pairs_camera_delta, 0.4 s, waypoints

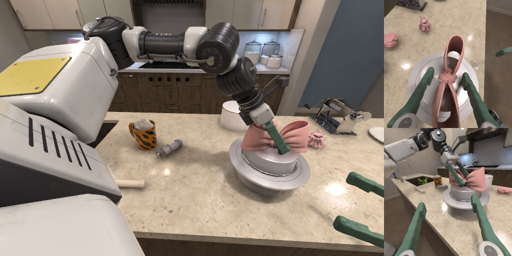R 324 147 315, -68 -28 68, 72 -44 54, 121. L 263 37 484, 62 64 45, 5 54 -84, 76. Camera 467, 0 -84 -54

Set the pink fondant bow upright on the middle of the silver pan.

R: position x=+0 y=+0 z=+0 | L: position x=-1 y=-17 z=-11 grip=+13
